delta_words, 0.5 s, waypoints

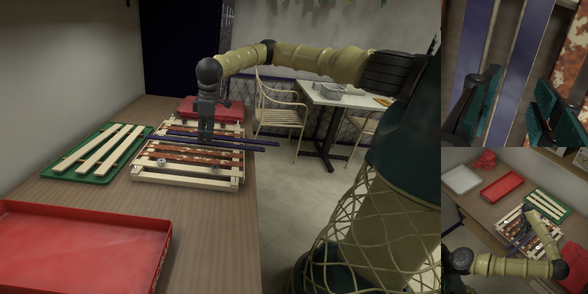R -23 388 770, 0 100 0, -9 0 -100, 39. Base. Camera 457, 4 49 87, 100 -8 0

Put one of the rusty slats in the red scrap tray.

R left 33 up 5 near 48 tipaway 0 open 5 B500500500
